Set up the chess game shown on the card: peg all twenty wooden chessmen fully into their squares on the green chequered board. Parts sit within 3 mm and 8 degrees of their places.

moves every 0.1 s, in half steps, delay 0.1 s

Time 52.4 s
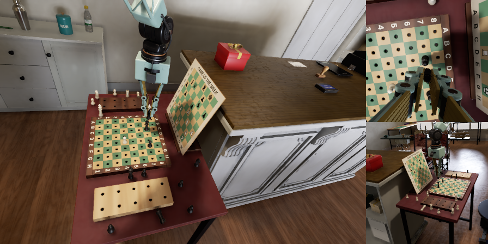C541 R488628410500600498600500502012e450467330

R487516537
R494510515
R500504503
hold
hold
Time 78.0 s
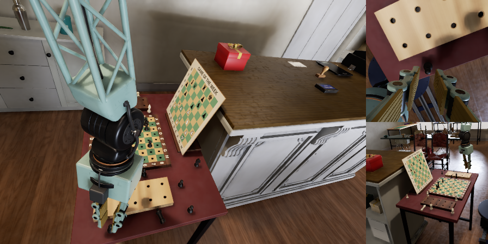C541 R476648300495598483597500476022e464451297

R500528500
R500516500
hold
hold
R500500500500500500488
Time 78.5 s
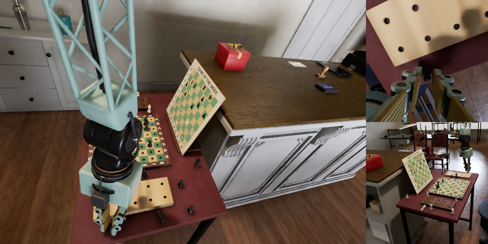C541 R476653301496598483597500476021e467454300

hold
hold
hold
R500496500500500500495
R500478500
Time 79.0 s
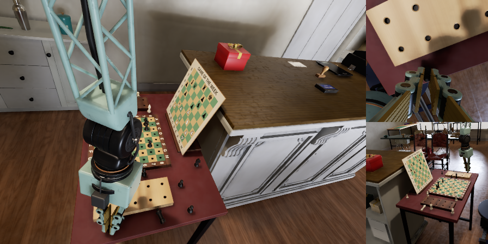C541 R476653301496598483597500476011e466454300

R501458504
R513442525502500499504
R527440551500500500500
R537456578
R541478599
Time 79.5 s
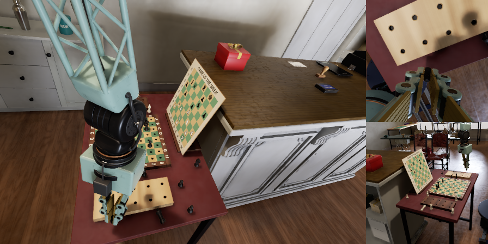C541 R480641308497599483597499476011e458446293

R539494606
R535500607
R529502609
R524502610
R519504612
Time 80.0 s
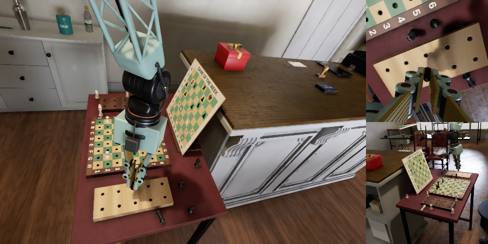C541 R489639335496598481597500476011e459453306

R513506612
R508512609
R503518600
R499522577
R498522551
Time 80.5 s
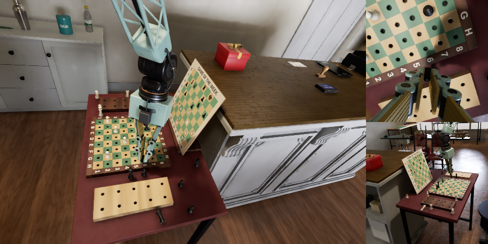C541 R491641360496598481597499476011e459461318

R499514524
hold
hold
hold
hold
